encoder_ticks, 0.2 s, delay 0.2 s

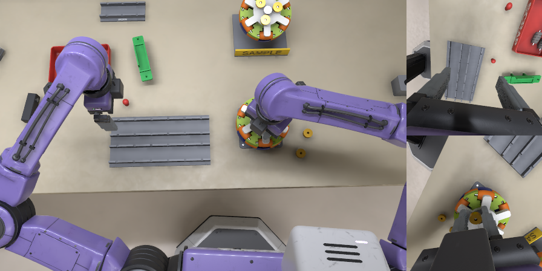R joints 103 22 91 102 -39 -114 -23, 424 -3 98, 0 0 -100, 62 78 0, 32. L joints 115 74 90 107 -19 -144 6, 437 361 177, 0 0 -100, 100 8 0, 94. Torso joints 580. Base. Camera 142 132 963, 29 1 -96, 5 -100 0
3223,2301,3085,3214,1604,751,1785,32,3356,2892,3071,3262,1832,411,2121,94,580,0,0,2048

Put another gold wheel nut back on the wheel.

3085,2305,3222,3233,1603,577,1246,32,3355,2892,3071,3263,1831,413,2120,94,581,0,0,2048
